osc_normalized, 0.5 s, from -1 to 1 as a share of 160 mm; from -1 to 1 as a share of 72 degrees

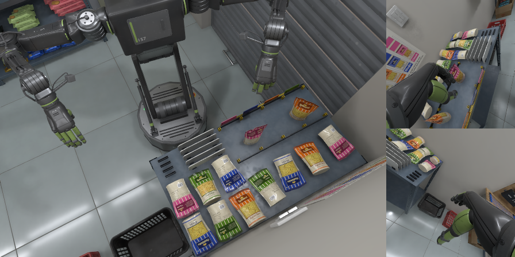R 400 -381 244, -1 1 -100, 98 19 -1, 96, tips 15 -12 123, 21 106 124, 4 106 125, -13 107 122, -28 104 102. L 441 330 245, 0 1 -100, -88 48 1, 18, tips 15 -31 125, 24 -63 126, 6 -64 126, -10 -40 66, -22 -39 60. Base. Camera 919 -38 1170, -38 8 -92, 30 95 -4

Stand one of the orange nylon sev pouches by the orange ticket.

[0.000, 0.004, 0.002, 0.000, 0.000, 0.000, -1.00, 0.000, 0.000, 0.000, 0.000, 0.000, 0.000, 0.000, 0.000, 0.000, 0.000, 0.000, 0.000, 0.000, 0.000, 0.000, 0.000, 0.004, -0.001, 0.000, 0.000, 0.000, 0.62, 0.000, 0.000, 0.000, 0.000, 0.000, 0.000, 0.000, 0.000, 0.000, 0.000, 0.000, 0.000, 0.000, 0.000, 0.000, 0.148, 0.484, -0.149]
